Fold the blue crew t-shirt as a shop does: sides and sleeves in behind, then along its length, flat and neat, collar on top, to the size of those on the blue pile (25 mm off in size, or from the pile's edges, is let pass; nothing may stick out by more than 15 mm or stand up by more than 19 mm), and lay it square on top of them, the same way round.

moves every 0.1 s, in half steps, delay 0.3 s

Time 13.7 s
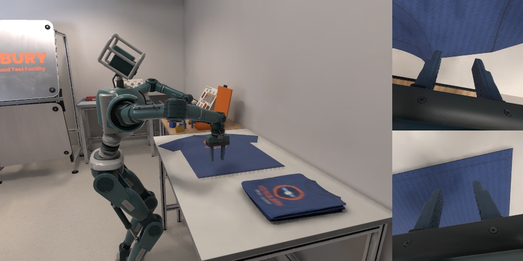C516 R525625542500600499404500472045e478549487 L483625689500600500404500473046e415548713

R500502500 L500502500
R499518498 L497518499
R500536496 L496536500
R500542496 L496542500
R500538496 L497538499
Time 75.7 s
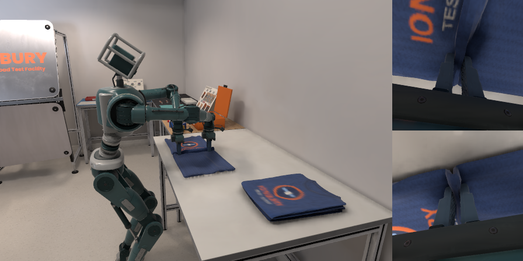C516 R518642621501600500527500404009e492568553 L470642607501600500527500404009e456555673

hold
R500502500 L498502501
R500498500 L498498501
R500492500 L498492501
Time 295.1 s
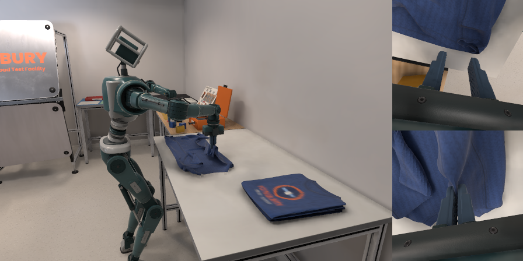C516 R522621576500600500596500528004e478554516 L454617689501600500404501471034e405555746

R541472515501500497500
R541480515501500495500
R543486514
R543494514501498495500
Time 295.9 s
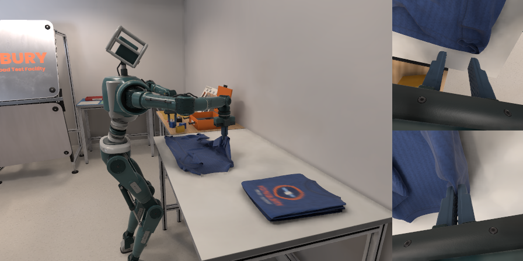C516 R540611583505600501596495529004e486551526 L454617689501600500404501471034e405555746

R550532515502500492500
R548536516502500492500
R545536513502500492500
R542538513502500492500
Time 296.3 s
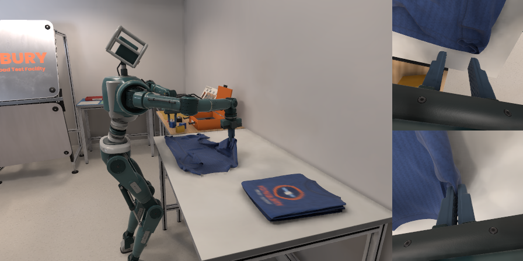C516 R550615586508600503595492529004e490553533 L454617689501600500404501471034e405555746

R538538510502500492500
R536540509500500493500
R533540509502500492500
R529544511502500492500
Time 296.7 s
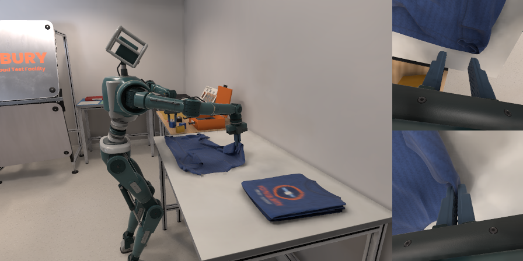C516 R560623589513599504595486529004e493557541 L454616689501600500404501471034e405555746

R528546509502500492500
R525546507503500494500
R514528504
R504510502501500497500
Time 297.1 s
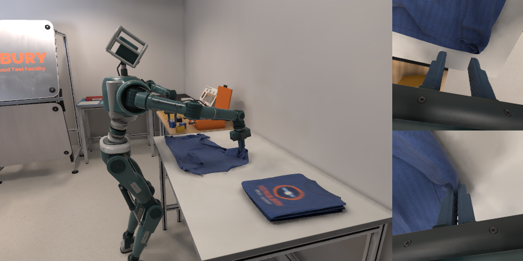C516 R567633591518598505594481528004e494562548 L454616689501600500404501471034e405555746

hold
hold
hold
hold
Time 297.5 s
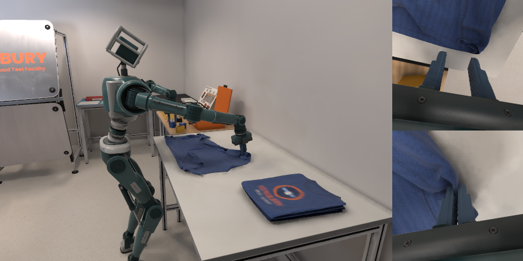C516 R569638592521598506593478528004e495565552 L454616689501600500404501471034e405555746

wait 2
R502496499500500500531
R504492500501500497500
R505490501
R504490502501500497500
R504490502501500497500
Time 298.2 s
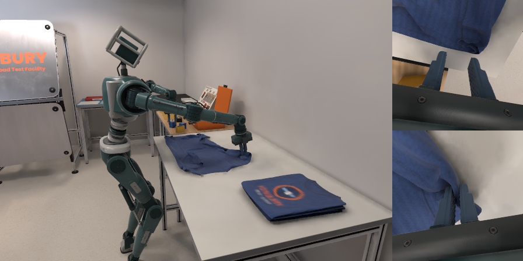C516 R569637592521598506593478528013e494565551 L454617689501600500404501471034e405555746

R504490500
hold
hold
hold
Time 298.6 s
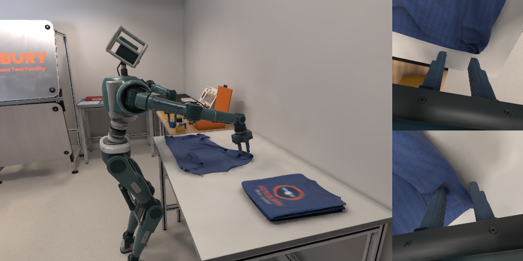C516 R570635592523597507593476528035e495564550 L454617689501600500404501471034e405555746

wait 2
R494470501501500497500
R487440501501500495500
R480428498501500495500
R476438495501500497500
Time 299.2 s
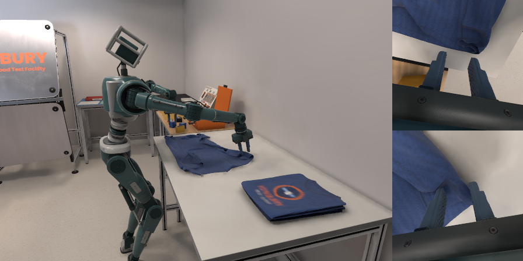C516 R570634592523597507593476528035e495564550 L454617689501600500404501471034e405555746

R474452494501500497500
R469466495502500496500e486478460
R462480494e484482461
R456490496
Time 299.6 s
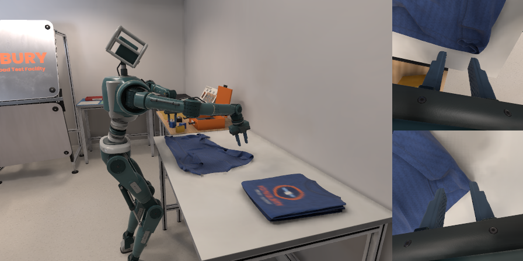C516 R566620591527596508592472528035e493558541 L454617689501600500404501471034e405555746

R446494494500500500500
R438494492501500497500
R428496488 L500500500500502500500
R424496489
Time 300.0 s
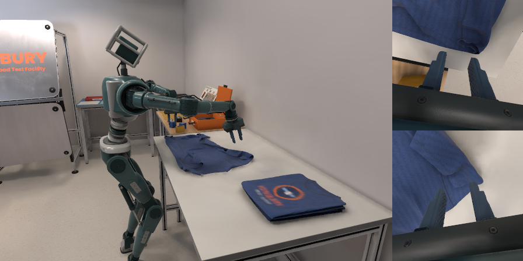C516 R557616590529595509591470528035e490554533 L454617689501600500404501471034e405554746

R421496488500500500500 L500500500
R420498489
R421498488502500499500
R423498487
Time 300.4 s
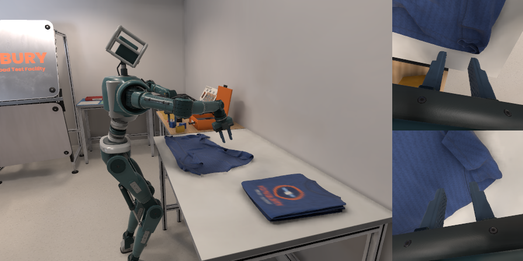C516 R540614588531595509591468527035e481553520 L454617689500600500404500472034e405554746

R426500488500500500500
R431500489499500498500
R437504491501500497500
R440510489501500497500
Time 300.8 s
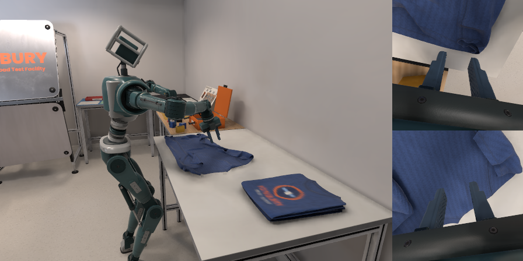C516 R525614585532594510590466527035e476553513 L454617689500600500404500472034e405554746

R442520488501500497500
R442526488501500497500
R443530489502500496500
R448532491502500496500
